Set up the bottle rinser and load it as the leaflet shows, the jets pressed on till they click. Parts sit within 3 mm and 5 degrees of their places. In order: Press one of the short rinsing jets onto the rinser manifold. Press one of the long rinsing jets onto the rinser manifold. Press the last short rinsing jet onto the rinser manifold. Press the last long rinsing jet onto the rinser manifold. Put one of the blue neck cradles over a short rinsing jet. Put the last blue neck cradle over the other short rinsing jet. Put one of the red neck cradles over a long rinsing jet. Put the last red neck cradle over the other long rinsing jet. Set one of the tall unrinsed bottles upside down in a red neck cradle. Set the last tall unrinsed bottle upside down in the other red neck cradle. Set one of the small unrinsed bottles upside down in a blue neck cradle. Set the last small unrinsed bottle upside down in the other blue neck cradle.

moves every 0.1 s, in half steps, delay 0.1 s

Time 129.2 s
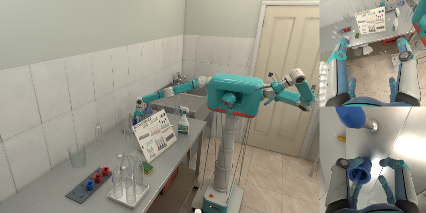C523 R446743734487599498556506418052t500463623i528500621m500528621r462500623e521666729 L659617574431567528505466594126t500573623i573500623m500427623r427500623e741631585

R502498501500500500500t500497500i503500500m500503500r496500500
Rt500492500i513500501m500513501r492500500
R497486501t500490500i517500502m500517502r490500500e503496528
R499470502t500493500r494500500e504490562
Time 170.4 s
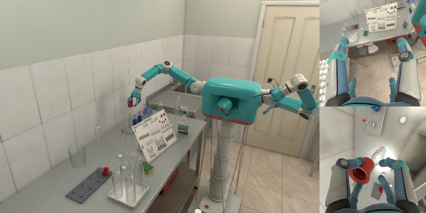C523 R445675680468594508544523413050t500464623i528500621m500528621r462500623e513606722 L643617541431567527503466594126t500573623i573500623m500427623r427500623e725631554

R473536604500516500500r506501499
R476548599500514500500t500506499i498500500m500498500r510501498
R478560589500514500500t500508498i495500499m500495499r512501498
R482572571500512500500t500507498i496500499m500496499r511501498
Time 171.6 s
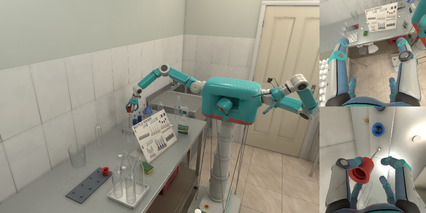C523 R437703712471595513528521406055t500463623i533500622m500532622r462500623e510614725 L643617541431567527503466594126t500573623i573500623m500427623r427500623e725631554

Rt500513497i487500496m500487496r518501495
Rt500511497i491500497m500491497r516501496
Rt500507498i499500500m500499500r512501497
R501498498t500505499i506500502m500506502r509501498
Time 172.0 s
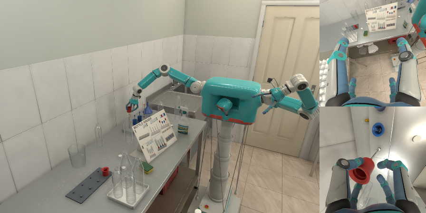C523 R437703712471595513528521406043t500465623i522500619m500522619r463500623e510614725 L643617541431567527503466594126t500573623i573500623m500427623r427500623e725631554

Rt500504499i508500502m500508502r507501499
R502498501t500503500i507500502m500507502r505501500
Ri506500501m500506501r504501499
R501504503i502500501m500502501r506501499
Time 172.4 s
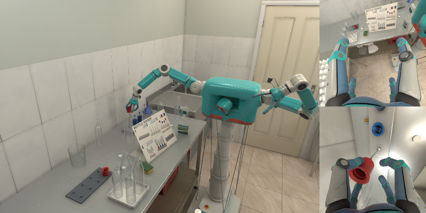C523 R437703712471595513528521406052t500464623i530500622m500530622r462500623e510614725 L643617541431567527503466594126t500573623i573500623m500427623r427500623e725631554

R499522502496500498500t500505499i499500500m500499500r508501499
R497542503t500507498i496500499m500496499r511501498
R497562503r510501498
R499572502t500505499i499500500m500499500r509501499
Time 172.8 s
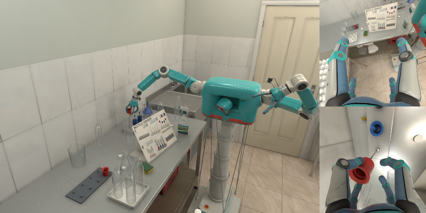C523 R437710712471595511528519406051t500465623i529500622m500529622r462500623e509617725 L643617541431567527503466594126t500573623i573500623m500427623r427500623e725631554

R502576501t500504500i502500501m500502501r507501499
R502576501t500503500i503500501m500503501r505501499
R502576501t500502500i504500501m500504501r505501499
R500570500r504501499
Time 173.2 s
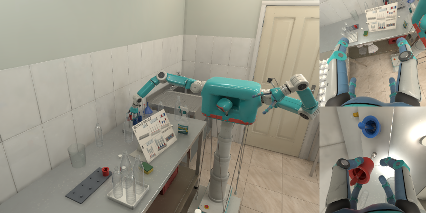C523 R437724712472595511528519406052t500464623i530500622m500530622r462500624e506629724 L643617541431567527503466594126t500573623i573500623m500427623r427500623e725631554

R502560501i503500500m500503500r504501499
R502544501t500503499i501500500m500501500r504501499
R502532501t500505498i498500499m500498499r507501498
R500524500t500508498i493500498m500493498r512501498
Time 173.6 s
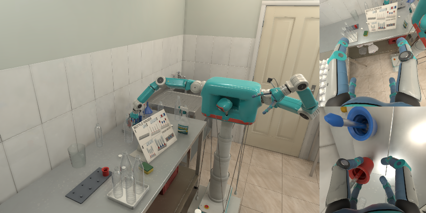C523 R437738712471595511528519406056t500464624i533500623m500533623r462500623e504640723 L643617541431567527503466594126t500573623i573500623m500427623r427500623e725631554

R500520500t500511497i489500497m500489497r516501496
R500516500t500511497i489500497m500489497r518501496
R502514501t500509498i496500499m500496499r514501497
R502510501t500506499i503500501m500503501r511501498
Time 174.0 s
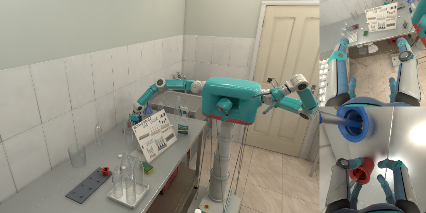C523 R437744712471595511528519406044t500465623i523500620m500522620r463500623e504645722 L643617541431567527503466594126t500573623i573500623m500427623r427500623e725631554

Rt500505499i507500502m500507502r508501498
R500500500t500504499i508500502m500508502r506501499
Rt500503500i506500502m500506502r505501500
Rt500502500i505500501m500505501r504501500
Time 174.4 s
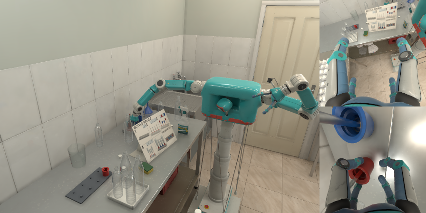C523 R437745712471595511528519406051t500464623i529500622m500529622r462500623e504646722 L643617541431567527503466594126t500573623i573500623m500427623r427500623e725631554

Rt500501500i501500500m500501500r503501500
Ri498500499m500498499r501500499
Rt500499499i498500499m500498499r499500499
Rt500498500i501500500m500501500r498500500
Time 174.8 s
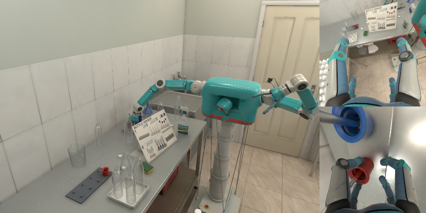C523 R437745712471595511528519406054t500463623i531500622m500530622r461500623e504647722 L643617541431567527503466594126t500573623i573500623m500427623r427500623e725631554

Rt500496500i503500500m500503500r497500500
Rt500493500i511500501m500511501r493500500
Rt500490500i515500501m500515501r490500500
Rt500493500i513500501m500513501r494500500
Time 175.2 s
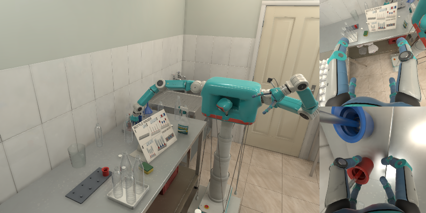C523 R437745712471595511528519406061t500459623i534500622m500534622r458500623e504647722 L643617541431567527503466594126t500573623i573500623m500427623r427500623e725631554

Rt500497500r498500500
Ri504500500m500504500
hold
hold
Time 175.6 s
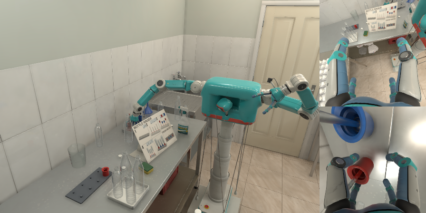C523 R437745712471595511528519406080t500452623i546500623m500546623r452500623e504647722 L643617541431567527503466594126t500573623i573500623m500427623r427500623e725631554

R501496503m500501500
hold
R502490501
R505478498
